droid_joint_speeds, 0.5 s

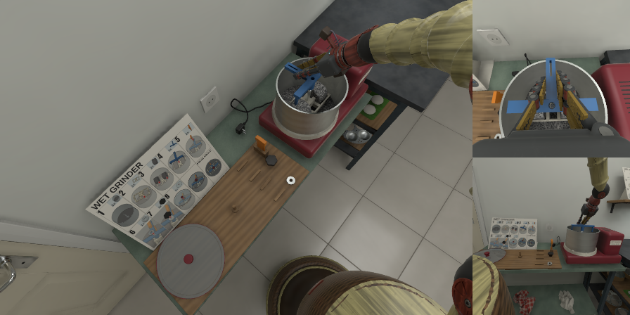R joints 42 41 10 83 62 35 80, 716 -420 266, 64 11 -76, 16 -99 0, 21. Torso joints 268. Base. Camera 345 84 951, 36 -18 -91, -63 -77 -10

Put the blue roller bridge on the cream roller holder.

[0.00, 0.11, 0.10, -0.07, 0.20, -0.06, -0.24, 1.00, 0.000, 0.000, 0.000, 0.000]
